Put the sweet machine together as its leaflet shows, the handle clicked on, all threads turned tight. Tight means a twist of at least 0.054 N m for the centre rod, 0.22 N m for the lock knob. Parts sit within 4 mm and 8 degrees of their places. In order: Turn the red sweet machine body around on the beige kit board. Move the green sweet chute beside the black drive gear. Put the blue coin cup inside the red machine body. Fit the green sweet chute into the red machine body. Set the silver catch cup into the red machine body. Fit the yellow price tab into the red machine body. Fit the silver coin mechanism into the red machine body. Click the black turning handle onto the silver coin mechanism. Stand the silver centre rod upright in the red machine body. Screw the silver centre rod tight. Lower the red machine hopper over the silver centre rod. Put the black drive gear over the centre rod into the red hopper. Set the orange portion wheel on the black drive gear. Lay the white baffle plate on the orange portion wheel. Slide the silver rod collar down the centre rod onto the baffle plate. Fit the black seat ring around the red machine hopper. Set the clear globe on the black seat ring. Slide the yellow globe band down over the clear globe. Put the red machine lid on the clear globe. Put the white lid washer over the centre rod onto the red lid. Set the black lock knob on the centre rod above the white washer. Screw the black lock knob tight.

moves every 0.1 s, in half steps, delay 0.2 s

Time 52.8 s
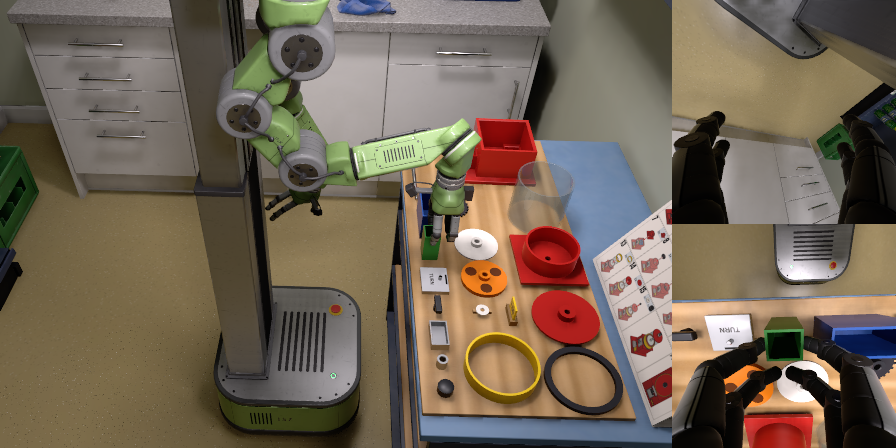C544 R562748503500600500501500600034t518476647i518526647m482505642r482493642e485695499 L467834613457587525419475446126t518574647i518426647m482426647r482574647e467708599

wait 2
R500490500
R500480500
R500462502
R506444504
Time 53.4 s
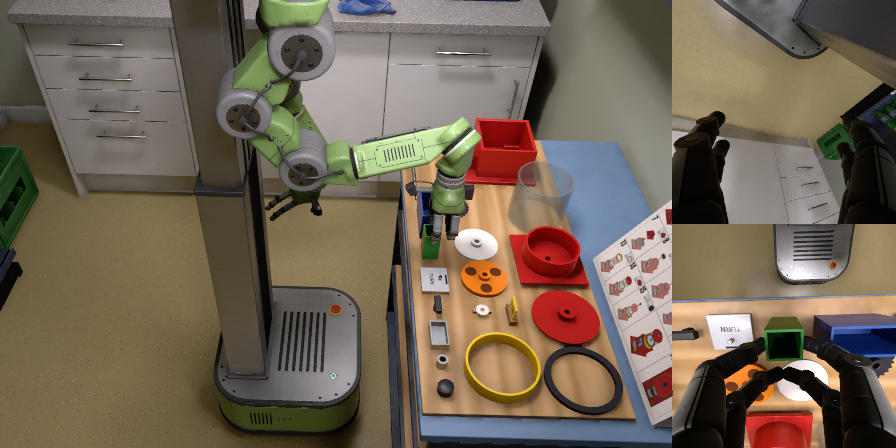C544 R562746503500600500501500600034t518476647i518526647m482505642r482493643e486695499 L468834613457587525419475446126t518574647i518426647m482426647r482574647e467708599

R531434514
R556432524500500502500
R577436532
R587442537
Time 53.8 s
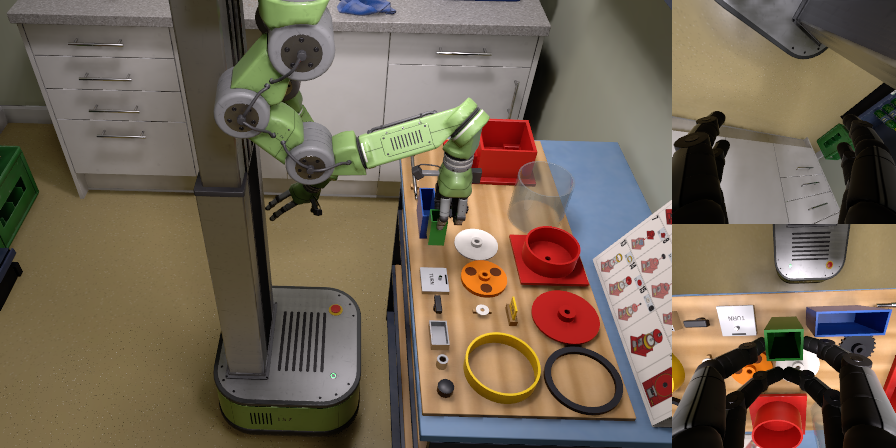C544 R568734506500600500501500600034t518476647i518526647m482505642r482493643e493689500 L467834613457587525419475446126t518574647i518426647m482426647r482574647e467708599

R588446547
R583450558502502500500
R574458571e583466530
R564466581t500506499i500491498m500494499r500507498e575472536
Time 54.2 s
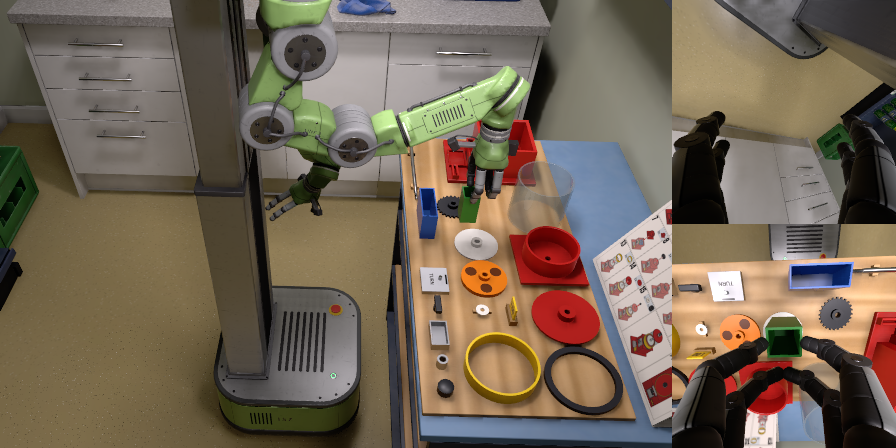C544 R586722516499600500502500600009t518486644i518512643m482505642r482493643e513680504 L468834613457587525419475446126t518574647i518426647m482426647r482574647e467708599

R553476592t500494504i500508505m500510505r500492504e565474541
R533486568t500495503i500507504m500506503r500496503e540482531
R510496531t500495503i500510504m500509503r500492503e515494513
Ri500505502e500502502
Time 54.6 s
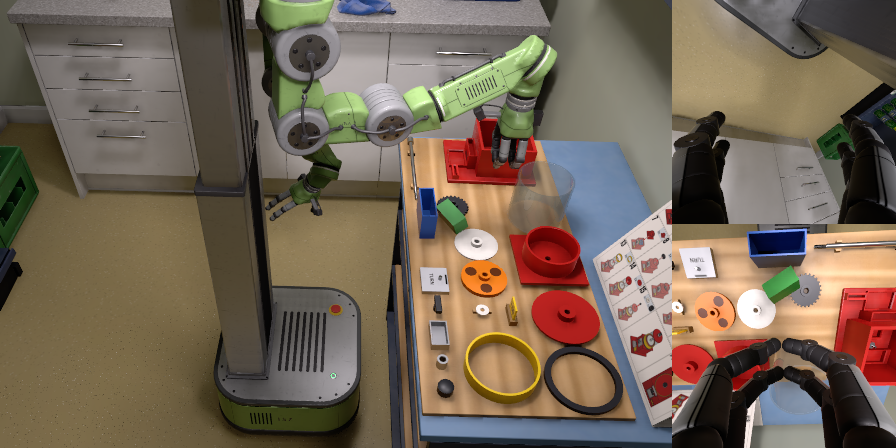C544 R597717533499600500502500600009t518486646i518511645m482510645r482489645e527674511 L468834613457587525419475446126t518574647i518426647m482426647r482574647e467708599

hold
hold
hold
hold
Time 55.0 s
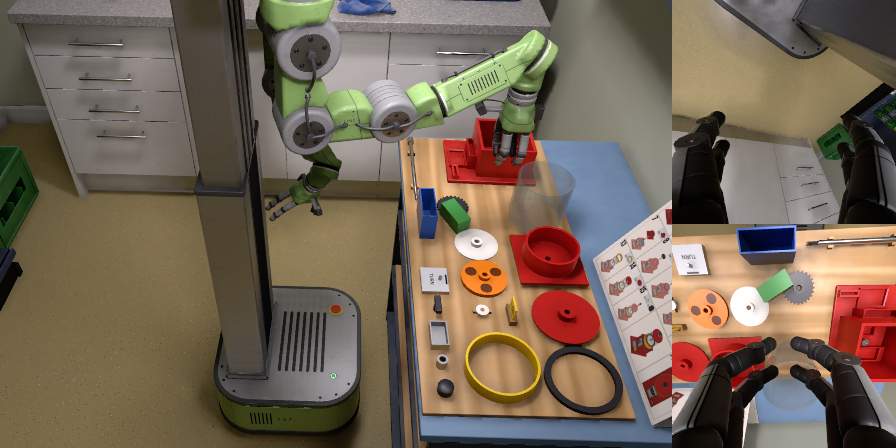C544 R597717533499600500502500600015t518485647i518516647m482515646r482485646e527674511 L467834613457587525419475446126t518574647i518426647m482426647r482574647e467708599

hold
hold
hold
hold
